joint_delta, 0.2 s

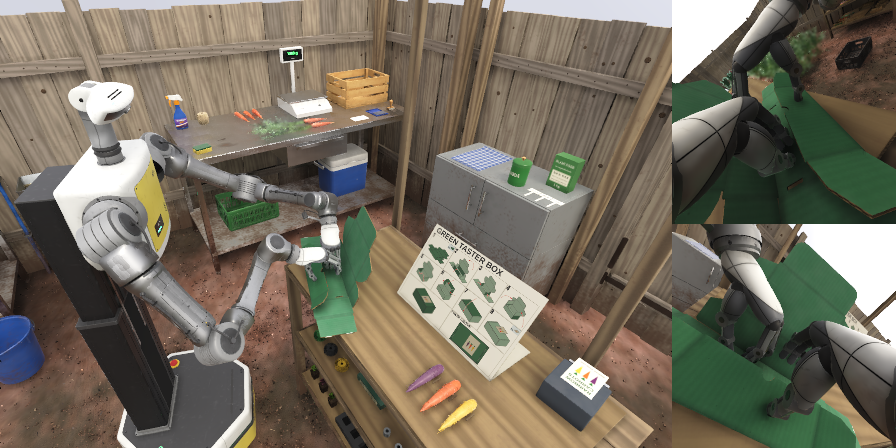R joints 28 21 -57 106 -20 -78 70, 619 -43 924, 37 0 -93, 93 -1 37, 68, tips 11 3 134, 25 88 135, 6 88 135, -12 88 131. L joints 45 26 -40 83 79 -71 -49, 642 34 892, 1 -11 -99, 3 99 -11, 12, tips 16 -37 134, 24 -65 135, 7 -65 135, -12 -66 131. Torso joints 811. Base. Camera 443 -1024 1822, 17 80 -57, 98 -21 0

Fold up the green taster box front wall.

R491501492472466531524501t500501500i500500500m500501500r500500500 L495495500485505505487507t499507502i500500500m500500500r500500500 T498 B500500500
